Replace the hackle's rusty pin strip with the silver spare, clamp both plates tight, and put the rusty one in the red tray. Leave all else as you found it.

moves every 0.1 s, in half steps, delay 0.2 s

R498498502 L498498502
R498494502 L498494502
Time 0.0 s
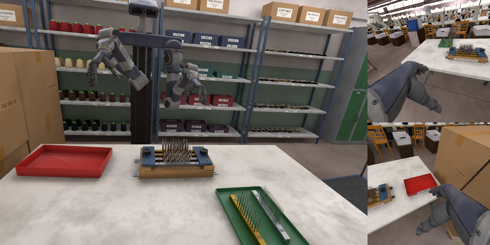C519 R417537480545587479438513422096t515488623i521606624m504606625r487607622l472604602e437547556 L518563529474585455429515569096t515512623i521394624m504394625r487393622l472396602e487589604

R498484502e500486500 L498484502e500486500
R498470502e500472502 L498470502e498468504
R498458502e500460500 L498458502e500458500
R498450504e500454496 L498448502e508458490
R498446502e500452494 L498446502e511458486
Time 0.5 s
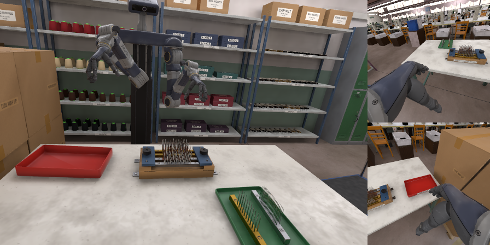C519 R417532480544587479438513422096t515488623i521606624m504606625r487607622l472604602e437543556 L518559529474585455429515569096t515512623i521394624m504394625r487393622l472396602e488586604

R498454500e500456496 L500454502e504458494
R498460502e500460500 L498460502e500460500
R498462504e500462500 L498460502e500460502
R498462504e500462500 L498460502e498460502
R498460502e500460500 L498458502e498460500
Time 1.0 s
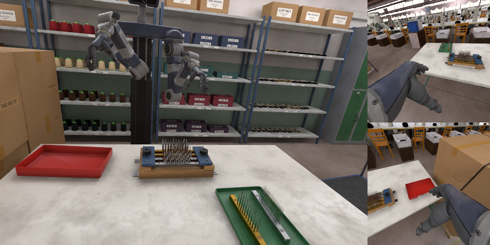C519 R417519480544587479438513422096t515488623i521606624m504606625r487607622l472604602e437531555 L518546529474585455429515569096t515512623i521394624m504394625r487393622l472396602e489574602

R498458502e500458498 L498458502e500460498
R498458502e500460498 L498458502e500460500
R498462502e498462500 L498462502e498460504
R498470502e498468504 L498470502e489460514
R496482502e498480506 L498482504e489472514
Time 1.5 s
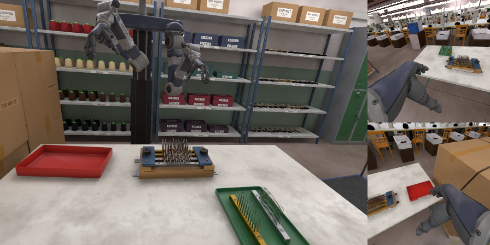C519 R417508480544587479438513422096t515488623i521606624m504606625r487607622l472604602e437519555 L518535529474585455429515569096t515512623i521394624m504394625r487393622l472396602e489563602

hold
hold
hold
hold
hold
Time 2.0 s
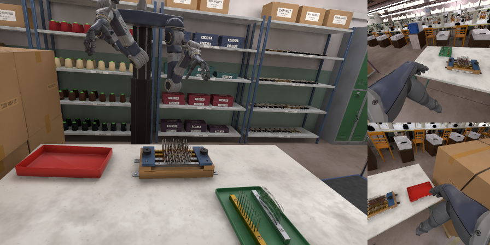C519 R417505480544587479438513422096t515488623i521606624m504606625r487607622l472604602e437515556 L518532529474585455429515569096t515512623i521394624m504394625r487393622l472396602e487557604

R498498504 B502501499
L498498502 B506505497
B513510493
B521514489
B529519485
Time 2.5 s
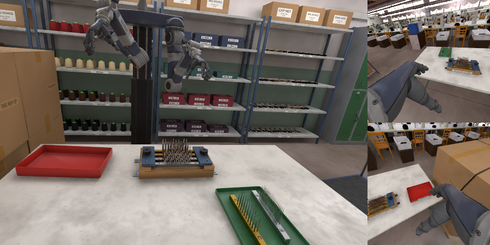C519 R417505479545587478438513423096t515488623i521606624m504606625r487607622l472604602e438515555 L519531527474585455430515569096t515512623i521394624m504394625r487393622l472396602e488557603

B535523482
B540527479
B545530477
B549533475
B552535473
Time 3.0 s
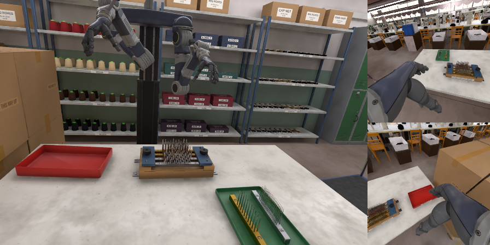C519 R422505463543587476433513427096t515488623i521606624m504606625r487607622l472604602e447515540 L527532504471585457434515574096t515512623i521394624m504394625r487393622l472396602e500557584

B554536471
B556537471
B558538471
B557538470
B556537471
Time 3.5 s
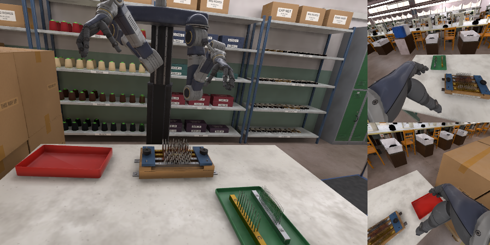C519 R429505437540587471425513435096t515488623i521606624m504606625r487607622l472604602e461515512 L537532467466585460443515581096t515512623i521394624m504394625r487393622l472396602e518557550

B553535472
B550533474
B546531476
B542528479
B536524481
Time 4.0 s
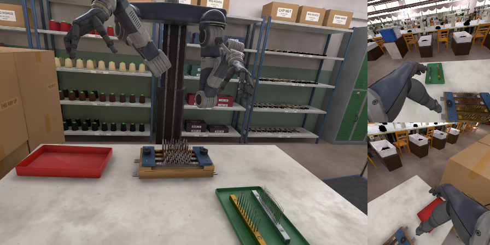C519 R432505410537587467419513443096t515488623i521606624m504606625r487607622l472604602e472515481 L543532429462585464452515586096t515512623i521394624m504394625r487393622l472396602e533557513

B530520484
B523516488
B516511491
B509506495
hold
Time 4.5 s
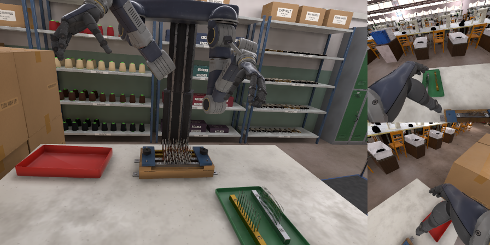C519 R432506395534587465415513448096t515488623i521606624m504606625r487607622l472604602e477515461 L545532406460585467457515589096t515512623i521394624m504394625r487393622l472396602e541557489

hold
hold
hold
hold
hold
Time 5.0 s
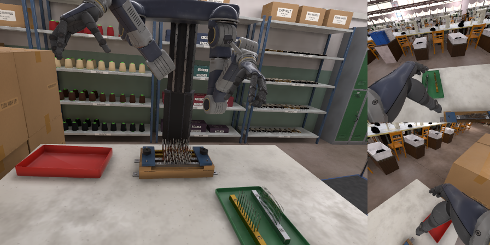C519 R432505395534587465415513449096t515488623i521606624m504606625r487607622l472604602e478515459 L544531406460585467458515589096t515512623i521394624m504394625r487393622l472396602e541557486

hold
hold
hold
hold
R496506504498498504500 L502504492500510492500t500494501i500506501m500507500r500507500l500505503
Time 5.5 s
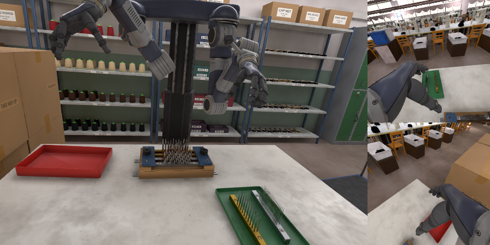C519 R432505394534587465415513449096t515488623i521606624m504606625r487607622l472604602e478515459 L544532405460585467458515589096t515512623i521394624m504394625r487393622l472396602e541557486

R492512504498494508500 L507512480501522482500t500489501i500512501m500512500r500512500l500509505
R488518506498492512500 L513520467501538470500t500488501i500514501m500512500r500512500l501509504
R486524507495490516500 L516526457502550462500t500487500i500511500m500512500r500512500l501510504
R482532511493486520500 L518530453500556456500t500488500i500511500m500512500r500512500l500508503
R479536513493482522500 L518534451500560452500t500488500i500511500m500512500r500512500l500513502
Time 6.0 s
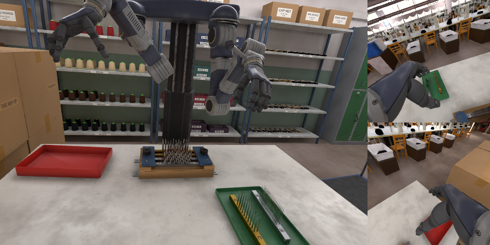C519 R431508395531588465417507445096t515488623i521606624m504606625r487607622l472604602e477518461 L546535401467591474475519595081t515502624i521406626m504405625r488404622l472404607e544557481

R475540515493480526500 L518534451496562452500t500488500i500511500m500512500r500512500l500514501
R473544515491480530500 L520534451492564456500t500489500i500512500m500512500r500512500l500511500
R473546515491480532500 L520536453488566457500t500490500i500510500m500511500r500511500l500509499
R473546515491478530500 L522538453482566461500t500492500m500505500r500505500l500503500
R475546513491480528500 L522538453477566465500t500498500m500503500r500503500l500503500
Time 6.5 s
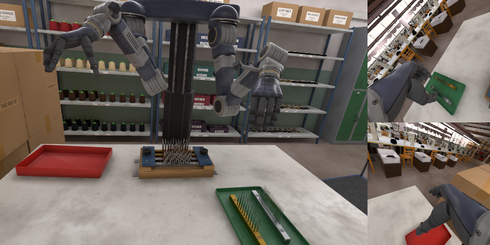C519 R423520398514591462430482431096t515488623i521606624m504606625r487607622l472604602e471534471 L554546385499598482545516588041t515482624i521426626m504426625r488425622l472424610e551553468

R475542513491482526500 L524536455475568469500t500501500i500502500
R477538513493484524500 L524538457473570473500t500494499i500504499m500503499
R480534511493486522500 L526542459471568475500t500498500i500501500m500501500
R484530509493486518500 L524554461473564477500i500499500
R486526509495488516500 L521566465475558479500
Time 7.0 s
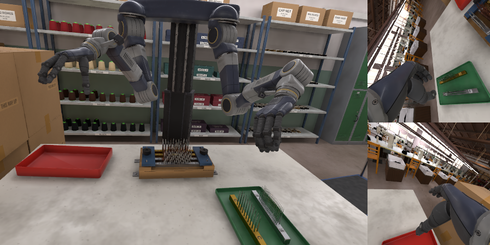C519 R417532400497590456450461422096t515488623i521606624m504606625r487607622l472604602e460550489 L561557371508590458592509538028t515475624i521433625m504431625r488430622l472428609e558549462

R488522508495490514500 L513572478484536487500
R490518508496492510500 L504568492492514494500
R490514508498494508500 L500552500
R492510506498496506500 L498534504
R496506504 L498516504500500500500
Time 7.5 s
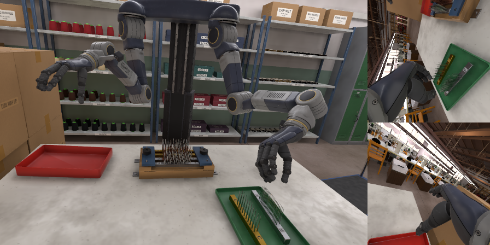C519 R413538402490587452464452420096t515488623i521606624m504606625r487607622l472604602e450555502 L565575363501582443600500503030t515475624i521431625m504431625r488430622l472428609e562546458

hold
L500498502
hold
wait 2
R498498504 L498496504
R498498506 L498496504
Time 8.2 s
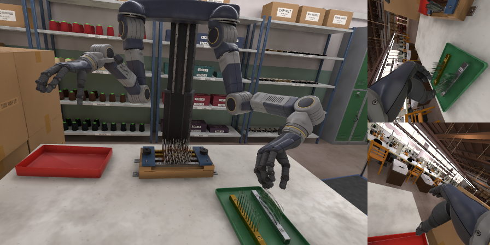C519 R413539402489587451466451420096t515488623i521606624m504606625r487607622l472604602e448556505 L565578364501582443600500503030t515475624i521431625m504431625r488430622l472428609e562547459

hold
hold
hold
L498514502500500502500
L500534502500500504500
L500552502500502506500
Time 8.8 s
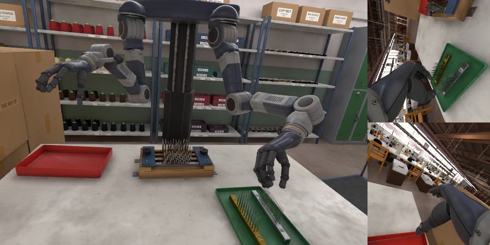C519 R412539402489587451466451420096t515488623i521606624m504606625r487607622l472604602e448556505 L564578364501582443600500503030t515475624i521431625m504431625r488430622l472428609e562547459

L498562500500500506500
L498560500500500506500
L500550502500500506500
L500532502
L498520502
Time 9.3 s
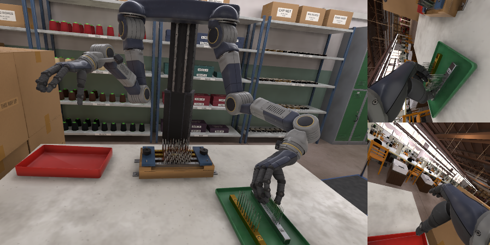C519 R412539402489587451466451420096t515488623i521606624m504606625r487607622l472604602e448556505 L564590363497582443600505503030t515475624i521431625m504431625r488430622l472428609e561547459

L498514502
L500510502
L500504502
hold
hold
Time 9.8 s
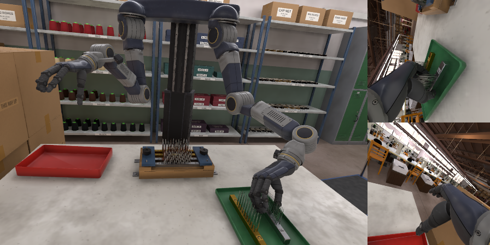C519 R412539402489587451466451420096t515488623i521606624m504606625r487607622l472604602e448556505 L564599363496582443600507503030t515475624i521431625m504431625r488430622l472428609e561546458

Lt500496500i500504500m500504500r500504500l500504500
Lt500495500i500505500m500505500r500505500l500505500
Lt500495500i500505500m500505500r500505500l500505500
Lt500495500i500505500m500505500r500505500l500506500
Lt500496500i500505500m500505500r500505500l500506500
Lt500495500i500506500m500505500r500505500l500506500
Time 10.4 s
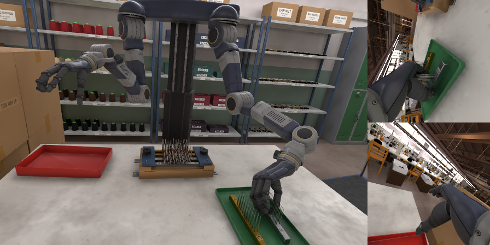C519 R412539402489587451466451420096t515488623i521606624m504606625r487607622l472604602e448556505 L564599363496582443600507503020t515471625i521436626m504436625r488435622l472433609e561546458

Lt500495500i500506500m500505500r500505500l500506500
Lt500500499i500501500m500505500r500505500l500506500
Lt500500499i500500499m500506500r500505500l501506500
Lt500492498i500505498m500501499r500506500
Lt501484496i500509497m500501498
